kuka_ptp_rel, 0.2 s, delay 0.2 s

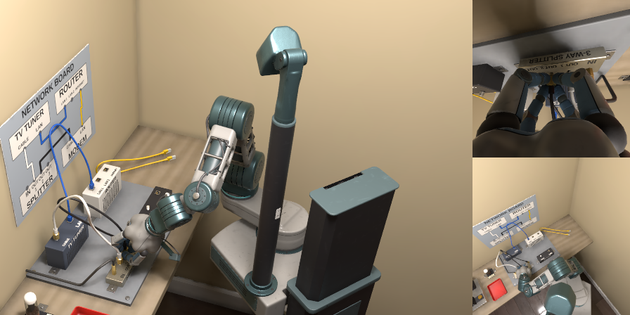R joints -20 -105 18 118 47 38 20, 209 425 63, 52 28 -81, 17 89 41, 12, tips 0 -16 157, 16 0 157, 0 15 156, -15 0 157. Torso joints 552. Base. Camera -910 912 1312, 64 -47 -61, -55 -83 7

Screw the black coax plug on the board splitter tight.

GRIP(0.0)
